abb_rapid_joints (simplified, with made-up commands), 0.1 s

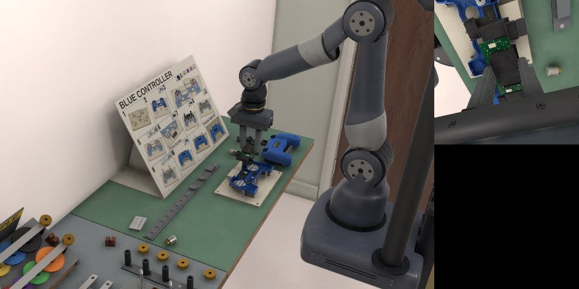R joints 4 15 107 -1 58 -94, 393 -23 96, 0 -1 -100, 100 2 0, 33. Torso joints 459. Base. Camera -60 1180 858, 36 -78 -51, -90 -44 4
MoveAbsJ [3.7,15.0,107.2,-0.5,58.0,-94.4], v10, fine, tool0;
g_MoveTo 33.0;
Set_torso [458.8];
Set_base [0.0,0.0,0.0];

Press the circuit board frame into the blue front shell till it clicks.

MoveAbsJ [-2.5,13.3,110.0,0.0,57.0,-88.1], v300, fine, tool0;
g_MoveTo 21.7;
Set_base [-0.1,0.2,0.0];
